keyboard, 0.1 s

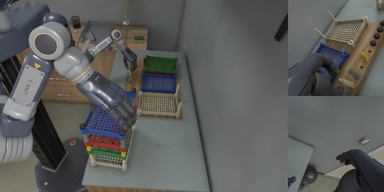R -71 420 348, 0 100 0, 95 0 -30, 96, tips 15 -12 123, 21 106 124, 4 106 125, -13 107 122, -28 104 102. L -66 824 1086, 0 100 0, -84 0 54, 24, tips 15 -28 124, 24 -67 125, 7 -66 125, -10 -40 66, -22 -39 59. Base. Camera 945, 3 71 71, 100 -4 0

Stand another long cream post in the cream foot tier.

L> f6 x7 thumb 0 -1 0 index 0 2 0 middle 0 2 0
